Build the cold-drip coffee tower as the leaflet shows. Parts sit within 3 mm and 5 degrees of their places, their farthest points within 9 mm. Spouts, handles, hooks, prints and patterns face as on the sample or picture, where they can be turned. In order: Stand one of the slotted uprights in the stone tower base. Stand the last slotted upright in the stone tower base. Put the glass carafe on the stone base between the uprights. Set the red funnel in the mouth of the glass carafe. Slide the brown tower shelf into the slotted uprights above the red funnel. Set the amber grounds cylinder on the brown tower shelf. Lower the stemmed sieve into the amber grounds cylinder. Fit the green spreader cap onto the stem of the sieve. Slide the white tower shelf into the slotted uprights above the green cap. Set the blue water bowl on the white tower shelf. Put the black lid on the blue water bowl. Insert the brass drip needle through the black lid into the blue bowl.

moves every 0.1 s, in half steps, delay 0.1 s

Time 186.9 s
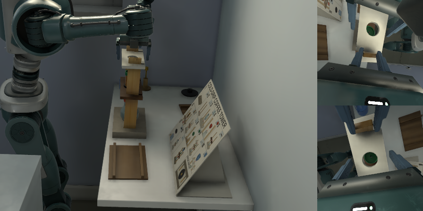C525 R483646674498593536600500506106e490586581 L483642693481592465402480500038e436589761

R505450494498498504460
R509450483497496512460
R518458458496494521460
R524470436495494526460
R520488431494496522466e490510445 L500530503
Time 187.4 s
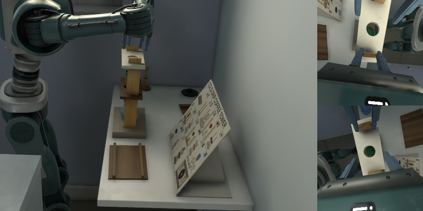C525 R485634665485593533599513509068e488585573 L483642693481592465402480500038e436589761

R512500443497498512500e489506453
R506508465e492506470
R505512484e496506485
R504510495498500501500
R503504500
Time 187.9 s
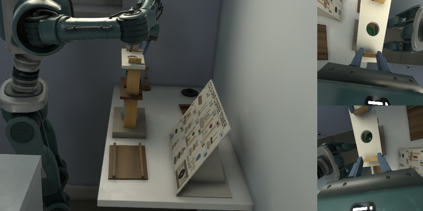C525 R487635656479593532598519510043e487586565 L483642693481592465402480500038e436589761

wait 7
R504502502
hold
hold
R504504502
R504514505
R504522505
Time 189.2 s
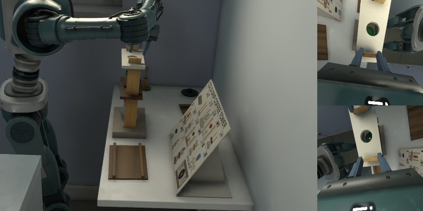C525 R487635656479593531598519510043e487587566 L483642693481592465402480500038e436589761

R502522503
R504518502500500500494
R504518502
R503518500
R500522500
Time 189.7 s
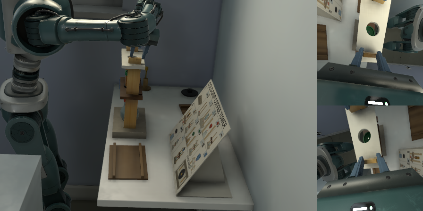C525 R487639657479593532598519510037e487589566 L483642693481592465402480500038e436589761

R500526500
R500528500
hold
hold
hold
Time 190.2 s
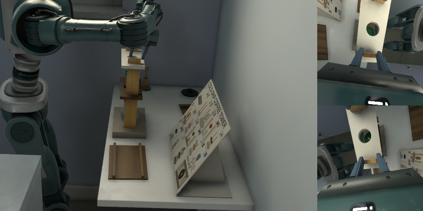C525 R486640657478592532598519510037e487590566 L483642693481592465402480500038e436589761

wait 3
R497528500
R493530498 L502530503
R493530498 L504530502
R496530498
R499530498
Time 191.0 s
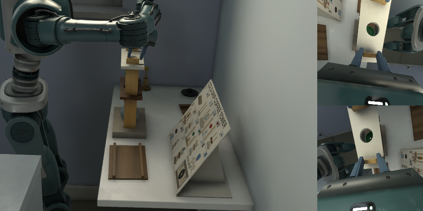C525 R484640656478592533598519510037e487590565 L483642693481592465402480500038e437589760

hold
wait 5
R503520500 L502520503
R504510502499500498500 L501510502502500499500
R505498504 L501498502
R507488502500500497508e498486501 L500488500499500498507
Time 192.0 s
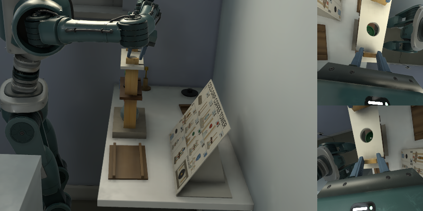C525 R485640656478592532597520510037e487590565 L483641693481592465402479500037e436589760

R504474502e497478500 L502476499
R501470502 L502470499
R503476500500500500500 L502474499
R503486500 L503486500
R500494500 L501494502
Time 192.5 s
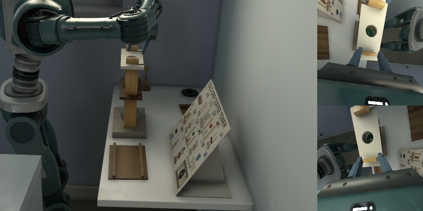C525 R485634657479592533598519510045e487586565 L483635693481592465402480500045e436587760

hold
hold
hold
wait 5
R499502498 L502504499
hold
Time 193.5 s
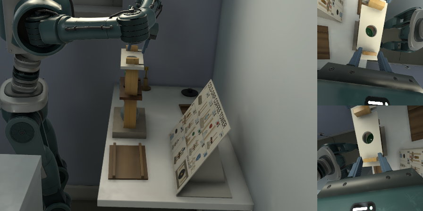C525 R485633657479592532598519510045e487586565 L483635693481592464402480500045e436587760

R499500498
hold
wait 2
L503500500500502497500
L514500502500508490500
L529502505503516480500e504514499
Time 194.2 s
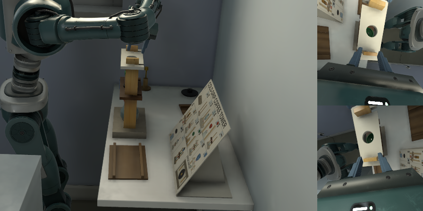C525 R485633656479592532598519510045e486586565 L485635693484592465401483503045e436587760

L545502509502522470500e511520494
L560500512504528462500e511526494
L571494516507534454500e512534493
L582490525512536450500e514542492
L591484533517534447500e514548492
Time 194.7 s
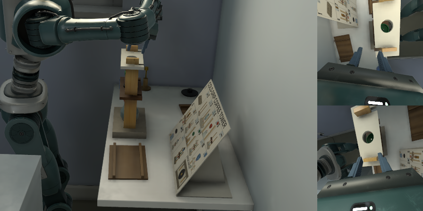C525 R485633656479592532598519510045e486587565 L502634697509596472406517531045e439595759

Re502498499 L594480544520532444500e510552493
L592478558524530446500e504552495
L587478570529524450500e502554493
L579480580531518456500e503556490
L567482590535512463500e500552490
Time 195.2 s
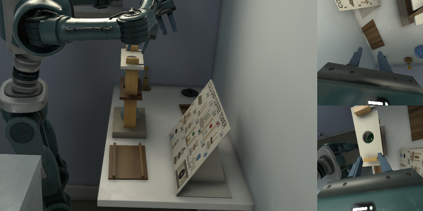C525 R485633656479592532598519510045e487587565 L525628713546588488433543560045e441609756

L553486595535506470500e495550491
L538492592531502478500e494546492
L525498584528500484500e492542493
L515502572524500489500e494532495
L509502551518498494500e495520496
